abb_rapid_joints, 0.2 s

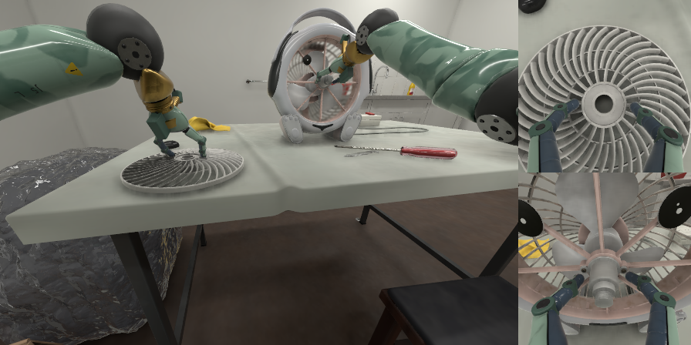R joints 66 39 -23 79 35 -56 103, 642 -305 923, 92 -1 -39, -1 -100 0, 42, tips 0 -26 96, 0 26 97. L joints 68 34 -60 114 -136 91 -38, 467 62 782, 49 -12 -86, -23 -97 0, 51, tips 0 31 96, 0 -31 96. Torso joints 214. Head -10 23. Camera 131 -17 878, 90 -17 -39, -18 -98 0
T_ROB_R: MoveAbsJ [66.0,38.8,-23.1,79.1,35.0,-56.0,103.5], vmax, fine, tool0;
T_ROB_R: g_MoveTo 41.6;
T_ROB_R: Set_thumb [0.0,-26.3,96.4];
T_ROB_R: Set_index [0.0,26.2,96.6];
T_ROB_L: MoveAbsJ [67.6,33.7,-60.2,114.1,-136.3,90.9,-38.4], vmax, fine, tool0;
T_ROB_L: g_MoveTo 51.2;
T_ROB_L: Set_thumb [0.0,31.3,95.9];
T_ROB_L: Set_index [0.0,-30.8,96.2];
Set_torso [214.0];
Set_head [-10.3,23.0];

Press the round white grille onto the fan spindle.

T_ROB_R: g_MoveTo 42.2;
T_ROB_R: Set_thumb [0.0,-26.5,96.5];
T_ROB_R: Set_index [0.0,26.7,96.6];
T_ROB_L: MoveAbsJ [67.6,33.6,-60.3,114.0,-136.3,90.9,-38.4], vmax, fine, tool0;
T_ROB_L: g_MoveTo 47.4;
T_ROB_L: Set_thumb [0.0,33.5,96.0];
T_ROB_L: Set_index [0.0,-24.8,96.2];
